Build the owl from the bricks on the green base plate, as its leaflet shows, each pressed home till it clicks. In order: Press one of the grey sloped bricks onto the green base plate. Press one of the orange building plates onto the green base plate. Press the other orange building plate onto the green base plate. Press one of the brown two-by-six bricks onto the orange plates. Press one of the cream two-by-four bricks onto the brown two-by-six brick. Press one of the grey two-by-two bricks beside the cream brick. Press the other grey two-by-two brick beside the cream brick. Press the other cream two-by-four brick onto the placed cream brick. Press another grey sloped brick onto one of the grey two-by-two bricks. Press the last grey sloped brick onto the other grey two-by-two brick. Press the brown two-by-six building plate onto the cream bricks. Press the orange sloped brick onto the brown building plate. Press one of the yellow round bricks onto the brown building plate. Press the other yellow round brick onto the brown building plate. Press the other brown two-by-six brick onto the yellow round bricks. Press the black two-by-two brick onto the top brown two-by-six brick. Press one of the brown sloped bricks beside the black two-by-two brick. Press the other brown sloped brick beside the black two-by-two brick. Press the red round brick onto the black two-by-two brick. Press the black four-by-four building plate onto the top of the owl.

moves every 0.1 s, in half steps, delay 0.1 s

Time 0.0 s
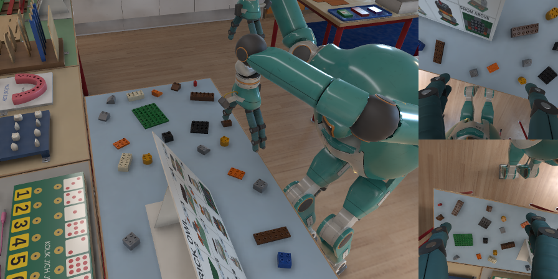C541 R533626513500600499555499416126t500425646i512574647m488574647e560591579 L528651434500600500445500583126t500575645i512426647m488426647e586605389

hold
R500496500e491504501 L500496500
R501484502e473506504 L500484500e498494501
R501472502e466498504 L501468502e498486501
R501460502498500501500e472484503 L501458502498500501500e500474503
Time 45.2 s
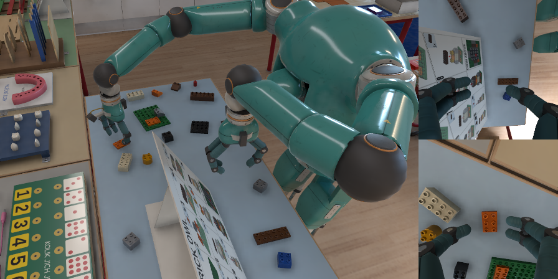C541 R432694474500600500431500573056t500463635i512536636m488536636e481615526 L522651400500600500598500520056t500537634i512464636m488464636e560587336

hold
Rt500502498i500496495m500496495
R504504502t500505495i500495495
R506512505t500505495i500495495m500496495
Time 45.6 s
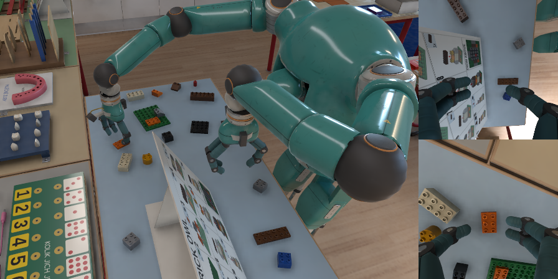C541 R432694474500600500431500573052t500464634i512534634m488534634e481615526 L522651400500600500598500520056t500537634i512464636m488464636e560587336

R506522508i500496498m500496498
R505530507500502500500i500496499m500496499
R502534503i500495500m500495500
R500532500t500502500i500495500m500495500
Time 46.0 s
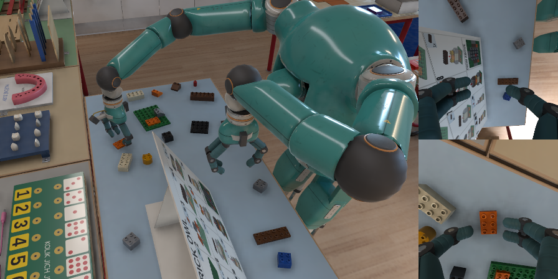C541 R433699475500600500432500573043t500468629i512529631m488529631e482618527 L522651400500600500598500520056t500537634i512464636m488464636e560587336

R500522500i500495500m500495500
R500512500t500507500i500495500m500495500
Ri500495500m500495500
Ri500495500m500495500
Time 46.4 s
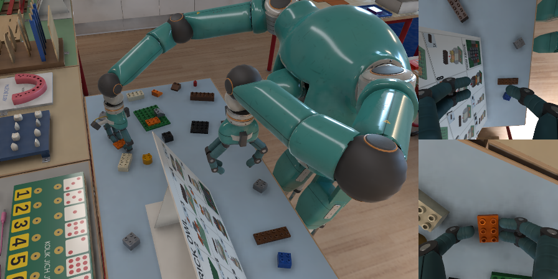C541 R433703475500600500432500573034t500472629i512523631m488523631e482620526 L522651400500600500598500520056t500537634i512464636m488464636e560587336

R500502500t500503500i500495500m500495500
Rt500498500i500495500m500495500
Rt500500499i500499499m500499499
Rt500502499i500499499m500499499
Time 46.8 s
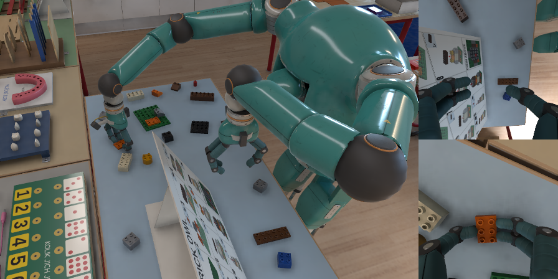C541 R433703475500600500432500573028t500474629i512519630m488519630e482620526 L522652400500600500598500520056t500537634i512464636m488464636e560587336

Rt500504498
R500502500t500506499i500497500m500497500
R500502500t500504500
R501502502
R503498510i500497499m500497499
R506494523500502500500t500503499
R513484545500506500500
